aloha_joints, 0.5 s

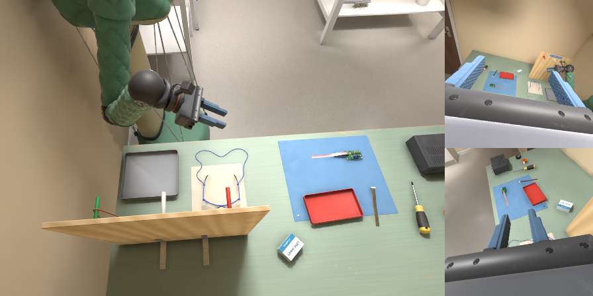R joints -14 15 61 142 -118 87 -20, 413 -602 403, 87 0 -49, 1 -100 2, 32. L joints 68 28 -17 106 -78 77 -8, 723 108 875, 15 -97 -21, -99 -16 4, 110. Torso joints 878. Camera 452 -1020 996, -4 48 -88, 100 10 1
[1.189, 0.491, -0.300, 1.859, -1.356, 1.352, -0.146, 1.00, -0.247, 0.257, 1.071, 2.482, -2.059, 1.513, -0.345, 0.29, 0.878]

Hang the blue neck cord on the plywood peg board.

[1.188, 0.491, -0.300, 1.857, -1.356, 1.353, -0.147, 1.00, -0.395, 0.136, 0.940, 2.466, -2.193, 1.509, -0.465, 0.29, 0.878]
